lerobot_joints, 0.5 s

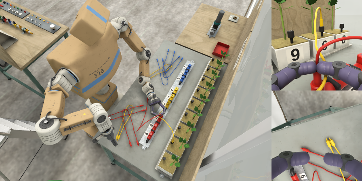R joints 120 50 -114 119 -79 12 -3, 356 -332 1039, 7 -1 -100, -94 34 -7, 18, tips 0 -18 130, 0 17 130. L joints 37 15 -88 69 36 -1 139, 526 -4 929, 79 -62 -2, -62 -79 1, 0, tips 0 8 131, 0 -7 132. Torso joints 561. Base. Camera 637 -525 2083, -27 45 -85, 86 52 0
{"right_j1.pos": 120.2, "right_j2.pos": 50.3, "right_j3.pos": -113.8, "right_j4.pos": 119.0, "right_j5.pos": -79.4, "right_j6.pos": 12.1, "right_j7.pos": -3.4, "right_grip.pos": 14, "right_thumb_x.pos": 0.0, "right_thumb_y.pos": -17.7, "right_thumb_z.pos": 130.1, "right_index_x.pos": 0.0, "right_index_y.pos": 16.8, "right_index_z.pos": 130.5, "left_j1.pos": 37.1, "left_j2.pos": 15.2, "left_j3.pos": -87.6, "left_j4.pos": 69.0, "left_j5.pos": 36.4, "left_j6.pos": -1.0, "left_j7.pos": 139.2, "left_grip.pos": 0, "left_thumb_x.pos": 0.0, "left_thumb_y.pos": 7.7, "left_thumb_z.pos": 130.6, "left_index_x.pos": 0.0, "left_index_y.pos": -7.2, "left_index_z.pos": 131.9, "t1.pos": 560.7, "forward.pos": 0.0, "left.pos": 0.0, "turn_left.pos": 0.0}

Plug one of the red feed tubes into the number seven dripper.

{"right_j1.pos": 120.5, "right_j2.pos": 50.5, "right_j3.pos": -113.7, "right_j4.pos": 119.5, "right_j5.pos": -79.5, "right_j6.pos": 12.2, "right_j7.pos": -3.1, "right_grip.pos": 14, "right_thumb_x.pos": 0.0, "right_thumb_y.pos": -18.4, "right_thumb_z.pos": 129.8, "right_index_x.pos": 0.0, "right_index_y.pos": 17.2, "right_index_z.pos": 130.6, "left_j1.pos": 38.4, "left_j2.pos": 15.6, "left_j3.pos": -89.7, "left_j4.pos": 70.0, "left_j5.pos": 37.3, "left_j6.pos": -2.7, "left_j7.pos": 140.2, "left_grip.pos": 0, "left_thumb_x.pos": 0.0, "left_thumb_y.pos": -18.1, "left_thumb_z.pos": 105.3, "left_index_x.pos": 0.0, "left_index_y.pos": 30.7, "left_index_z.pos": 89.6, "t1.pos": 560.3, "forward.pos": 0.0, "left.pos": -0.1, "turn_left.pos": 0.0}
